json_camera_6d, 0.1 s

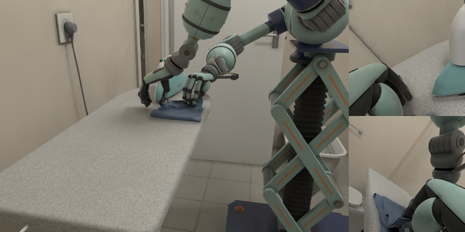R 64 -45 1042, -35 92 -19, -46 -34 -82, 0, tips 14 39 125, 21 50 126, 3 48 126, -13 47 122. L -66 -51 1056, -5 88 47, 98 14 -15, 26, tips 15 -26 124, 21 -67 125, 4 -67 125, -13 -68 122. Camera 1214, 0 -94 -34
{"right": {"position": [0.064, -0.045, 1.042], "rotation": [0.819, 0.198, -0.538, -0.457, -0.343, -0.821], "gripper": 0.000, "thumb": [0.014, 0.039, 0.125], "index": [0.021, 0.050, 0.126], "middle": [0.003, 0.048, 0.126], "ring": [-0.013, 0.047, 0.122]}, "left": {"position": [-0.066, -0.051, 1.056], "rotation": [0.199, -0.453, 0.869, 0.979, 0.139, -0.152], "gripper": 0.026, "thumb": [0.015, -0.026, 0.124], "index": [0.021, -0.067, 0.125], "middle": [0.004, -0.067, 0.125], "ring": [-0.013, -0.068, 0.122]}}

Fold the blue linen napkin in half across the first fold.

{"right": {"position": [0.064, -0.045, 1.042], "rotation": [0.819, 0.198, -0.538, -0.456, -0.343, -0.821], "gripper": 0.000, "thumb": [0.016, 0.054, 0.120], "index": [0.020, 0.041, 0.122], "middle": [0.004, 0.043, 0.124], "ring": [-0.013, 0.048, 0.122]}, "left": {"position": [-0.066, -0.051, 1.055], "rotation": [0.199, -0.452, 0.869, 0.979, 0.139, -0.151], "gripper": 0.027, "thumb": [0.015, -0.026, 0.124], "index": [0.021, -0.067, 0.125], "middle": [0.004, -0.067, 0.126], "ring": [-0.013, -0.068, 0.122]}}
